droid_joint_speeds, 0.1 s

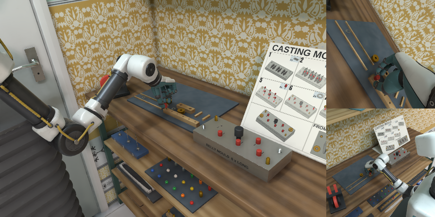R joints 21 3 103 9 -80 -17, 549 -235 54, 9 -9 -99, 95 30 6, 23, tips 15 28 125, 23 66 126, 6 66 126, -10 40 66, -21 39 59. Torso joints 332. Base. Camera -99 -854 522, 63 61 -48, 65 -75 -10

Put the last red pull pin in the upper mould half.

[-0.03, -0.01, -0.02, -0.01, 0.04, -0.01, 0.76, 0.000, 0.000, 0.000, 0.000, 0.000, 0.000, 0.000, 0.000, 0.000, 0.000, 0.000, 0.000, 0.000, 0.000, 0.000, 0.000, 0.000, 0.000, 0.00]
